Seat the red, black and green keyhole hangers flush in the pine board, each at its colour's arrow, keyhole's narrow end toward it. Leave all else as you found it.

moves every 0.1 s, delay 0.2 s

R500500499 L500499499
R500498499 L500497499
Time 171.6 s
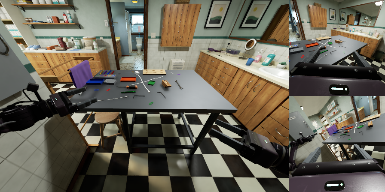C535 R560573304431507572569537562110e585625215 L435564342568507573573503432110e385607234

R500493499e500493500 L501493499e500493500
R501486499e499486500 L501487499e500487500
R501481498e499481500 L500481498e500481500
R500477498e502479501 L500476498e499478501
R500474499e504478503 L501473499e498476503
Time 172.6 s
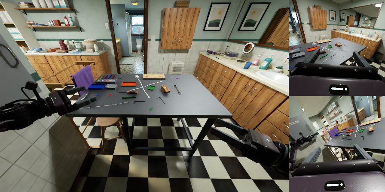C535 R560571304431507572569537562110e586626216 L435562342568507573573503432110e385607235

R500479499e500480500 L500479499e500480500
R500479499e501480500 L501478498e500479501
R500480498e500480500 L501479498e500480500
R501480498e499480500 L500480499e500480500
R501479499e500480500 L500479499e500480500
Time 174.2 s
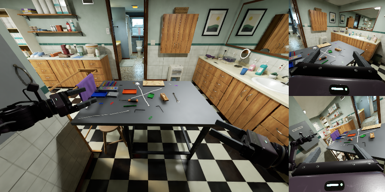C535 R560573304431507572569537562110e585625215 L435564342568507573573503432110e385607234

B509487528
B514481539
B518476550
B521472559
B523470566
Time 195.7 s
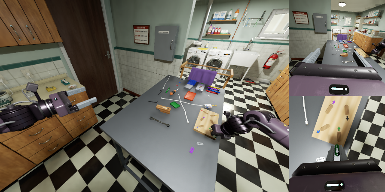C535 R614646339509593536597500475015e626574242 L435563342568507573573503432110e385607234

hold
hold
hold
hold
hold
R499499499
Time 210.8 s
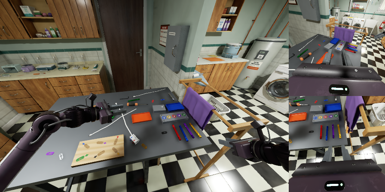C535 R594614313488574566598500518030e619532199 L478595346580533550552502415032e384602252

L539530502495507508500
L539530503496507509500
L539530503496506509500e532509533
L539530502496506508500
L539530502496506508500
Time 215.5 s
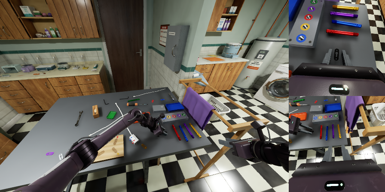C535 R594614312488574566598500518030e619532199 L535655352564575513521500402019e435605293

hold
hold
L497486498500499500500
L494472497500498500500
L486461495500497501500
L477459491499496502500
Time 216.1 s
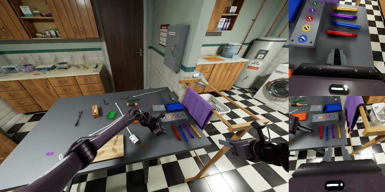C535 R594614312488574566598500518030e618532199 L534649352564575515522500403015e433604293

L464470486499494503500
L454484482499494503500
L449494480499495503500
L448499480498495503500e457492485
L448501479498495504500e452482485
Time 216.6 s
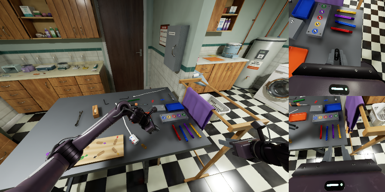C535 R594614312488574566598500518030e619531199 L514636344558579520532501405015e416603289

L449501479498495504500e455482482
L449501478498495504500
L448501478498495504500
L448500479498496503500
L448500479498496503500
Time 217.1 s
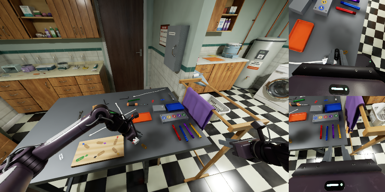C535 R594614313488574566598500518030e619532199 L486637333550583523541501409015e391594277

L449501480498495504500
L449501479497495504500
L449500479497495504500
L449500479498496504500
L449502479498496504500
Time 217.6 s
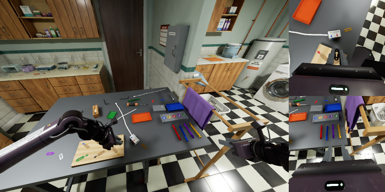C535 R594614313488574566598500518030e619532199 L458637322542588524550500413015e373578258

L450504479498495503500
L452511480498495503500
L456518482498496503500
L466521487498497503500
L478520491
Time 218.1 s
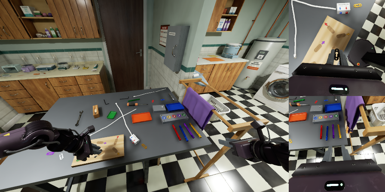C535 R594614313488574566598500518030e619532200 L429643311533591523557500418015e368545242

L490512495
L496503498
hold
hold
hold
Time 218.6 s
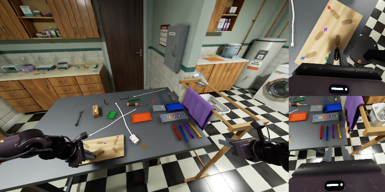C535 R594614313488574566598500518030e619532200 L425648309532592523558500418015e369542241

hold
L501500499
L502500499
hold
hold
hold
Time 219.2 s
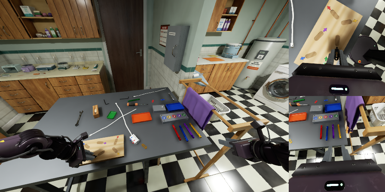C535 R594614313488574566598500518030e619532200 L426648309532592523558500418015e368543241

L504499502
L508500505500499500500
L511501508
L513500509
L512500507
L509500506
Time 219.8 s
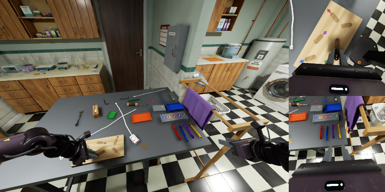C535 R594614313488574566598500518030e619532200 L430648312532592523558500419015e368551244

L508501505
L507503504
L505503502
L503503501
L502502501
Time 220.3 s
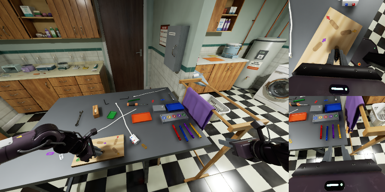C535 R594614313488574566598500518030e619532200 L435649316532592523558500419015e368559246

L501502500
L501501501
L502502501
L503501501
L502501500
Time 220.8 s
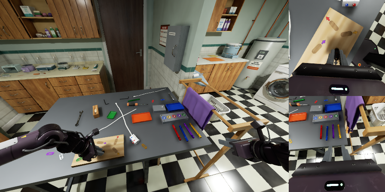C535 R594614313488574566598500518030e619532200 L436651317532592523558500419015e368562247

L501501500
L501501500
L501501499
L501501499
L500501499
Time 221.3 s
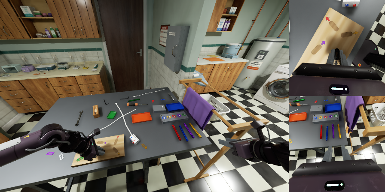C535 R594614313488574566598500518030e619532200 L436651317532592523558500419015e368564248

hold
hold
L500501499500500500510
L500501499500500500506
hold
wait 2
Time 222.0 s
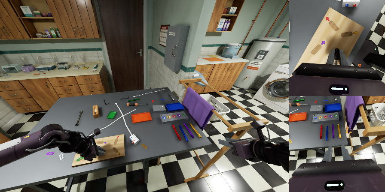C535 R594614313488574566598500518030e619532200 L436651317532592523558500419025e368564248

hold
hold
hold
L500500499500500500488
hold
hold
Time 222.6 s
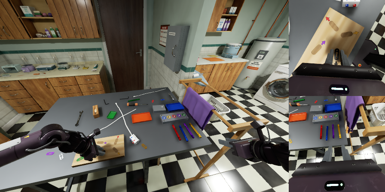C535 R594614313488574566598500518030e619532200 L436651317532592523558500419008e368564248

hold
L500501499
hold
L500502499
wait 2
L497490501501497499500
L493477503502494498522
L487465506505487495500
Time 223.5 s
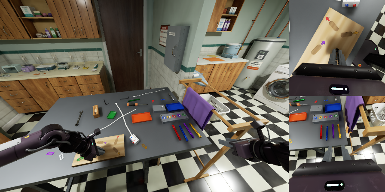C535 R594614313488574566598500518030e619532200 L436650317532592524560500420008e368562247

L482459509508480492500
L479458510510478491500
L476458512510477492500
L474459513511477493500
L474461513511479494500
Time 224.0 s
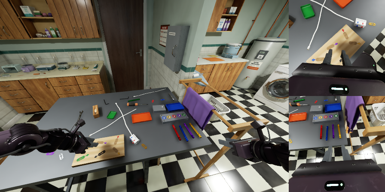C535 R594614313488574566598500518030e619532200 L426629323530582548584501446030e371532235

L479468509507485496500
L485478505503493498500
L492489503
L497497501501500500500
hold
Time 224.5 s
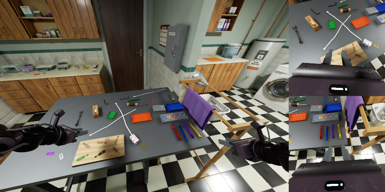C535 R594614313488574566598500518030e619532200 L416614328523574563594499467030e377522224

hold
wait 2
B500500503
L500499499 B501500510
B503499521
B505499532
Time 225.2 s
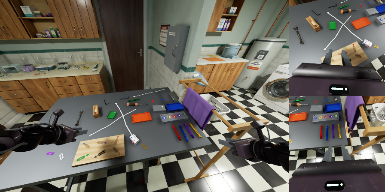C535 R594614313488574566598500518030e619532201 L416614328523574563594500467030e376523223

B506499542
B507499551
B508499559
B508499566
B509499570
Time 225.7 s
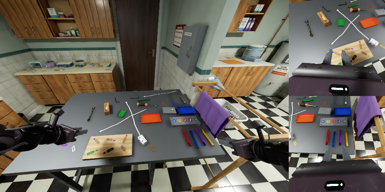C535 R594614313488574566598500518030e619532200 L416614328523574563594500467030e376523224

B510498574
B510498576
B510499577
B510499576
B510499573
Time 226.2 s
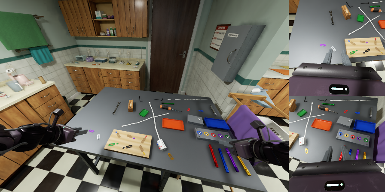C535 R594614313488574566598500518030e619532200 L416614328523574563594500467030e376522224

B509499568
B508499561
B507498554
B506498547
B505499537
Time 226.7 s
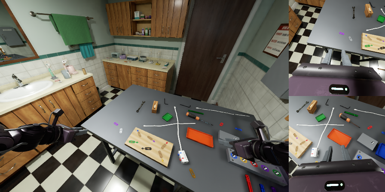C535 R594614313488574566598500518030e620532202 L416614328523574563594500466030e377522222

B504500526
B502500515
hold
hold
hold
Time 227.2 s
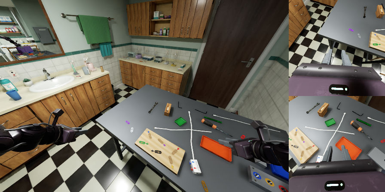C535 R594614313488574566598500518030e620532199 L416614328523574563594500466030e377522223

hold
hold
hold
hold
hold
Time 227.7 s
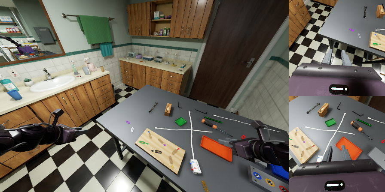C535 R594614313488574566598500518030e619532200 L416614328523574563594500467030e377522224

R511503503500502500503
R522507509500505500500
R530510513500510500500
R535511515500514500500
R537510516501517500500
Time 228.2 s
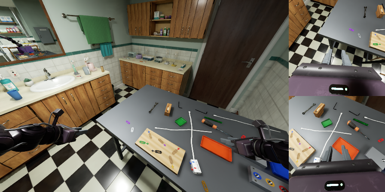C535 R605618318495574567600500507033e621534203 L416614328523574563594500467030e377522224

R537510515501517500500
R537511514500517500500
R538511514500518500500
R538511514500518499500
R537511514500517499500
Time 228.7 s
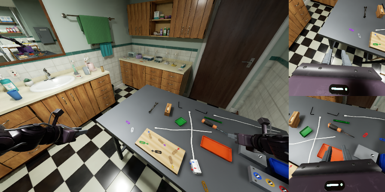C535 R626624327517574565597500474033e626542211 L416614328523574563594500467030e377522224

R536511514501517499500
R536510514501517499500
R537510514500517500500
R537510514500517500500
R536512513500517499500
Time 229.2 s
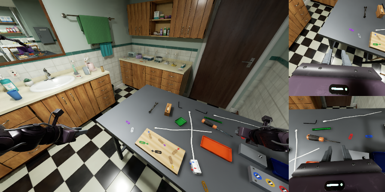C535 R647631335537574556583500444033e629555222 L416614328523574563594500467030e377522224

R535513513501517499500
R533517512501517500500
R531520511500517500500
R526525509500517499500
R521529506500516499500
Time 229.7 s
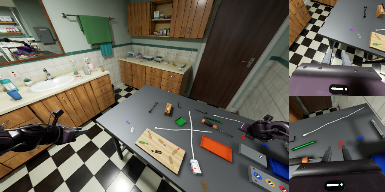C535 R664639341552574543563500422033e627571236 L416614328523574563594500467030e377522223

R515526504500511499500
R510519503501505499500
R506510501501502499500
hold
hold
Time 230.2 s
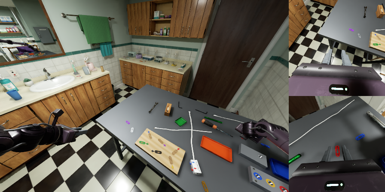C535 R672652344560573533548500413033e623580246 L416614327523574563594500467030e377522223

hold
hold
R499501499
R498504499500499500500
R498505499500498500500
R499504499
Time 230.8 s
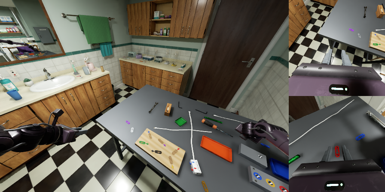C535 R672653344560573533549500413033e623580246 L416614328523574563594500467030e377522223

R500504499
R499505500
R499504500
hold
R500500500
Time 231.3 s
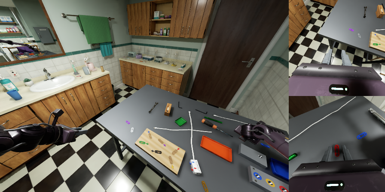C535 R672655344559573534550500413033e623581246 L416614328523574563594500467030e377522223

hold
R499500499
hold
hold
hold
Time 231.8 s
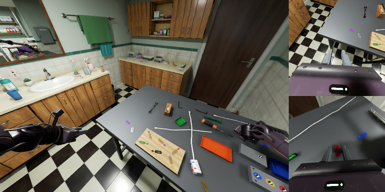C535 R672655344559573534550500413033e623581246 L416614328523574563594500467030e377522223

R499500499500500500467
hold
hold
hold
hold
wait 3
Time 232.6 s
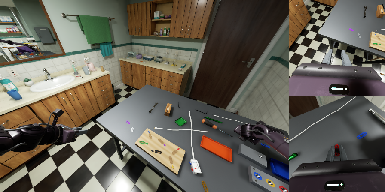C535 R672655344559573534550500413015e623581246 L416614328523574563594500467030e377522223

R498487499500500501500
R494472498499499501500
R487460496499499502500
R477458493499499503500
R464469490498499503500
R453483488498500503500
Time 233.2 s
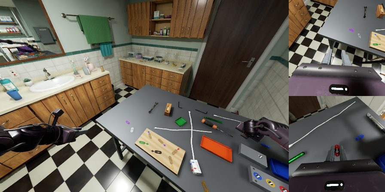C535 R665641343556575534552501414015e625575242 L416614327523574563594500467030e376522223

R448493487498500502500
R447498487498499503500
R447501486498499503500
R449501486498500503500
R459500489498500502500e495506514
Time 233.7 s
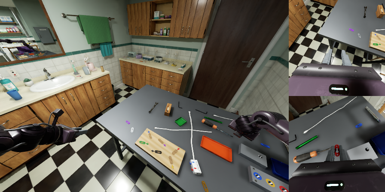C535 R638636336552579533553500415015e625575242 L416614328523574563594500467030e377522223

R469500493498500502500e497497515
R474500495499500502500e499486515
R475500494499500502500e501476515
R475500492e500473516
R473500492499500501500e497474519
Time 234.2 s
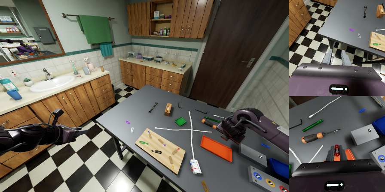C535 R622637333549581531553500415015e625570249 L416614328523574563594500467030e377522223

R472500492499500502500e494474520
R472499492498499502500e493476520
R464500490498499502500e487473526
R453501487498500503500e481467534
R448499486498500503500e474469539
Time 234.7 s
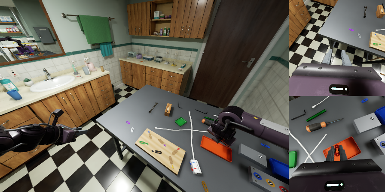C535 R603637328546584530554500416015e621556259 L416614328523574563594500467030e377522223

R448499486498499502500e470473538
R448500486498499503500e466475536
R447501486498500503500e459474536
R447501485497500503500e453473534
R448500486497499503500e450472528
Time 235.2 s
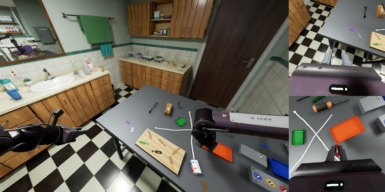C535 R577637322542586528555501416015e604540280 L416614327523574563594500467030e377522223

R448501486498499503500e446472523
R448503486498500503500e443477519
R450509486498500503500e449493517
R454518488498499504500e459510516
R465522491
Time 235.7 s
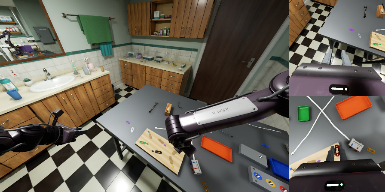C535 R548638314538589525556500417015e574528293 L416614327523574563594500467030e377522223

R477520493
R489512496500500501500
R497504498
hold
hold
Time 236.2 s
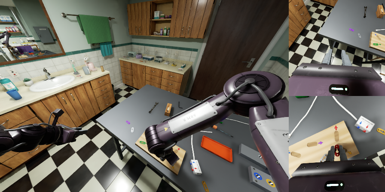C535 R534648311535591523556500417015e564535297 L417614327523574563594500467030e378522223

hold
hold
hold
R503500499
hold
hold
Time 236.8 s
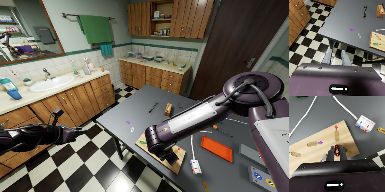C535 R535648311535591524556500417015e564535297 L416614327523574563594500467030e377522223

hold
R505500502
R510500505
R514500507
R516501508500499500500
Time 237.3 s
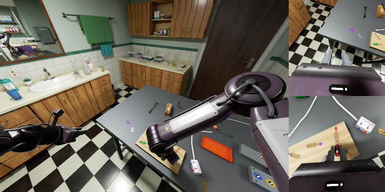C535 R537648312535591524556500417015e566535297 L416614327523574563594500467030e378522223

R513501507
R510500505
R509501504
R508502504
R506503502
